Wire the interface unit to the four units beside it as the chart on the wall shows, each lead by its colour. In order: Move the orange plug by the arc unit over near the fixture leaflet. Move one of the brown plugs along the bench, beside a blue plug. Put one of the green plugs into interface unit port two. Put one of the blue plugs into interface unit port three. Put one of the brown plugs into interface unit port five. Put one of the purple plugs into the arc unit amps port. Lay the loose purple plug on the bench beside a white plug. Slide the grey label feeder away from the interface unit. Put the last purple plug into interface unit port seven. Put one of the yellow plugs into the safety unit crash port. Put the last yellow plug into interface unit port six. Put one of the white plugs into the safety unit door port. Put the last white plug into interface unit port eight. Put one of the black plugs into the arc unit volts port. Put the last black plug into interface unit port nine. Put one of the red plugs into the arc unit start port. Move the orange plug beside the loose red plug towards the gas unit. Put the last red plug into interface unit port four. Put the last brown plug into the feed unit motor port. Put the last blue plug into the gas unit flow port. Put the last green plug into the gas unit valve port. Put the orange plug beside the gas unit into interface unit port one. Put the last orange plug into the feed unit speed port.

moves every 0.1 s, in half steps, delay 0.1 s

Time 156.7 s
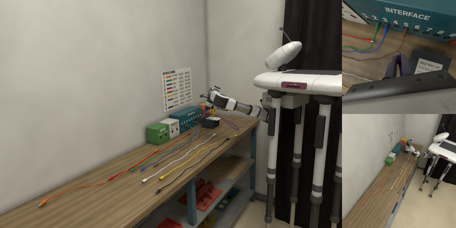C515 R558638731455589508516499599013e575587636

R509504443498464502500
R511504442498462502500
R512506444500462502500
R509508443500464502500
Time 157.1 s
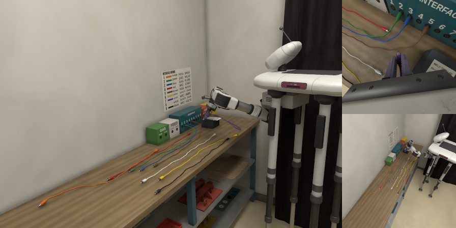C515 R560639718453588495488499599013e577584632

R509512443498464502500e504500481
R510520445498462500500
R508532449498462500500
R505542453498464502500
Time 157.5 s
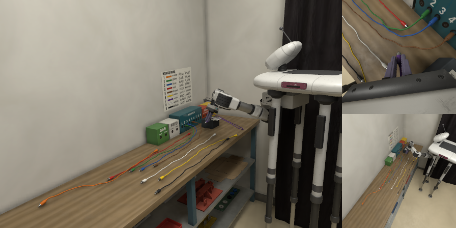C515 R562642706455588482462499592013e578583627

R504554465498464502500
R501564478498464502500
R501564488498472502500
R499558492500484500500
